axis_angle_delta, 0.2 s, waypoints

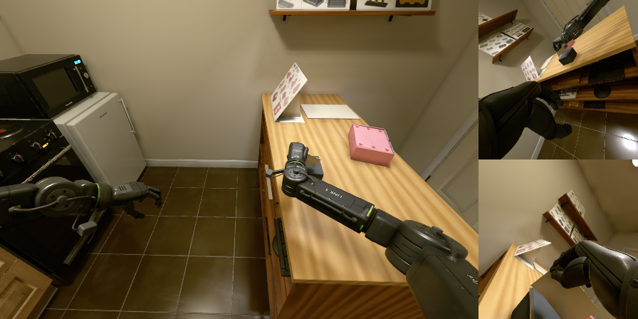R 710 -247 994, 72 -27 -64, 60 -22 77, 0, tips 13 39 102, 19 45 105, 5 46 104, -8 35 47, -18 35 43. L 481 220 995, 13 -16 -98, -62 76 -21, 35, tips 13 -16 105, 20 -63 105, 5 -64 105, -8 -34 56, -18 -33 50. Base. Head -4 39. Camera 140 -5 1436, 77 -5 -63, -7 -100 0

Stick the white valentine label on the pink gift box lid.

right position: -0.4 0.1 0.9; rotation: -0.69 -0.67 -0.27 0.1; gripper: 0.1; thumb: 0.5 2.8 -1.9; index: -0.4 -2.0 -1.1; middle: -0.2 -1.8 -1.2; ring: 0.0 0.0 0.0; little: 0.0 0.0 0.0
left position: 0.0 0.0 0.0; gripper: 3.5; thumb: 0.0 0.0 0.0; index: 0.0 0.0 0.0; middle: 0.0 0.0 0.0; ring: 0.0 0.0 0.0; little: 0.1 0.0 0.0
base: 0.0 0.0 0.0
